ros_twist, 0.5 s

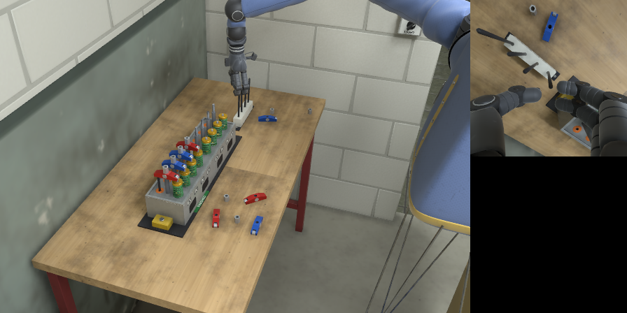R 886 -528 170, -2 -1 -100, -62 79 1, 22, tips 0 -23 159, 15 22 160, -15 22 160. Base. Camera 251 1156 1162, 29 -75 -60, -93 -36 0

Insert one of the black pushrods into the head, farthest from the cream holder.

twist: {linear: {x: -0.001, y: 0.003, z: -0.047}, angular: {x: -0.03, y: 0.02, z: 0.00}}
gripper: {position: 0.014}
thumb: {thumb_x: 0.000, thumb_y: 0.006, thumb_z: -0.002}
index: {index_x: 0.000, index_y: -0.010, index_z: -0.002}
middle: {middle_x: 0.000, middle_y: -0.010, middle_z: -0.002}
cmd_vel: {linear: {x: 0.000, y: 0.000}, angular: {z: 0.000}}
